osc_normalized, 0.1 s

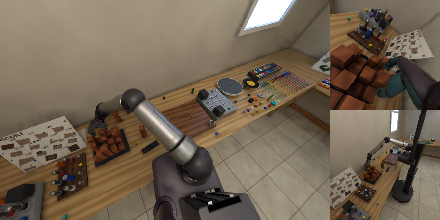R 456 532 160, -1 1 -100, -25 97 1, 67, tips 15 6 125, 24 88 126, 6 88 126, -10 40 66, -21 40 59. Base. Camera 14 141 925, 56 -13 -82, -23 -97 0

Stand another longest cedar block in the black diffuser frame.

[0.029, -0.018, 0.070, 0.000, 0.000, -0.087, -0.40, 0.000, 0.000, 0.000, 0.000, 0.000, 0.000, 0.000, 0.000, 0.000, 0.000, 0.000, 0.000, 0.000, 0.000, 0.000, 0.000, 0.000, 0.000]
